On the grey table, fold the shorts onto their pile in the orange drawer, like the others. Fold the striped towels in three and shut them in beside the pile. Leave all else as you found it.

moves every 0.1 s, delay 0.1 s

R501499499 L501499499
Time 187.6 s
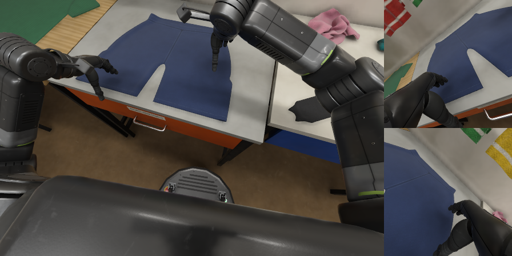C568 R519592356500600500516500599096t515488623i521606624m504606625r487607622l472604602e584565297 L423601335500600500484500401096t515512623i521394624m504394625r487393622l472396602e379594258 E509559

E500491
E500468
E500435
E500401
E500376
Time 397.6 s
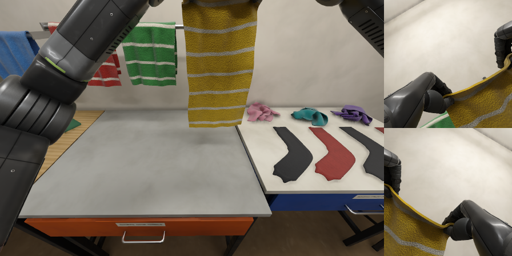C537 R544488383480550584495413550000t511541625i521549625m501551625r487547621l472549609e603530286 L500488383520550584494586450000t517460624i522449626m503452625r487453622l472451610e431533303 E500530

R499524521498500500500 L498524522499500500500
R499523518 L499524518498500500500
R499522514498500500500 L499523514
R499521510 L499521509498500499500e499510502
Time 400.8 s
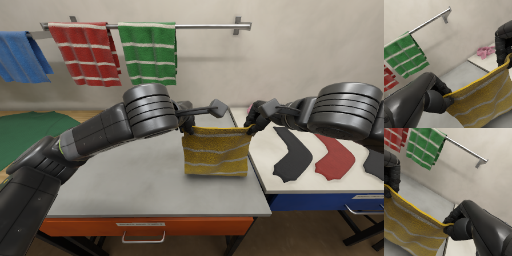C537 R543569335480594526496472596000t511541625i521549625m501551625r487547621l472549609e624550269 L499569335520595526494527404000t517459624i522448626m503452625r487453622l472451610e418566304 E500530

R498519479491500500500 L499518479492500500500e492490498
R499518481493500500500 L499518481492500500500e493491498
R499515483494500500500 L499515483493500500500e494491498
R499512486494500500500 L499512486494500500500e497497499
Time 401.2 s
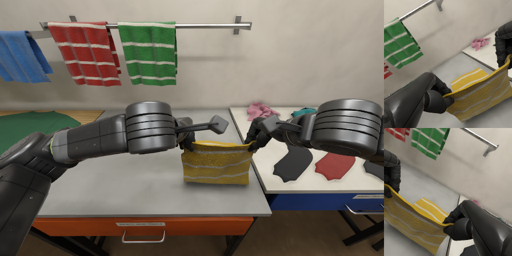C537 R543577326480597515496483599000t511541625i521549625m501551625r487547621l472549609e626552266 L499577326520597515495516401000t517459624i522448626m503452625r487453622l472451610e415563303 E500530

R499509489495499499500 L499509489495500500500e499503500
R499506492 L499507492e500503500
R499504494498500500500 L499504494498500500500
hold
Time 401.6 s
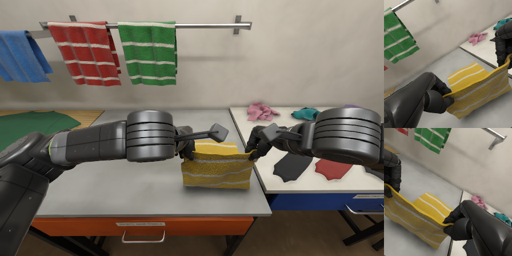C537 R543581322480598510495489599000t511541625i521549625m501551625r487547621l472549609e627552265 L499581322520598509495511401000t517459624i522448626m503452625r487453622l472451610e414562303 E500530

hold
L499499499
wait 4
R499499499 L500500500
hold
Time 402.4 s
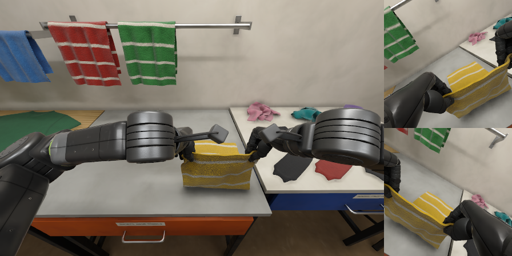C537 R543581322480598509496490599000t511541625i521549625m501551625r487547621l472549609e627553265 L499581322520598509495510401000t517459624i522448626m503452625r487453622l472451610e414562303 E500530

hold
hold
R499499499
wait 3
R499501498 L499501498
R500503496499500500500 L499503497499500500500
